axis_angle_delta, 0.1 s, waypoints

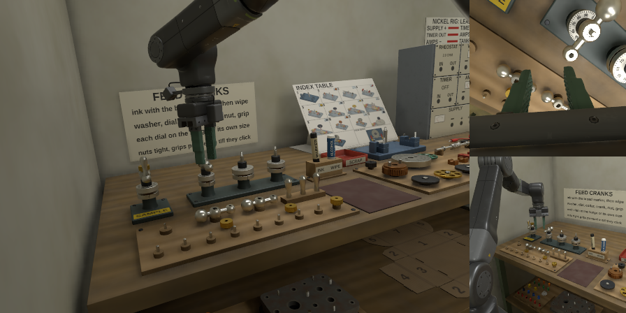R 645 265 987, 0 0 -100, 67 -74 0, 37. Camera 19 415 1129, 92 -32 -22, -35 -93 -8

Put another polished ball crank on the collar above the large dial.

position: -2.3 0.4 -1.0; rotation: -0.01 0.00 1.00 13.5
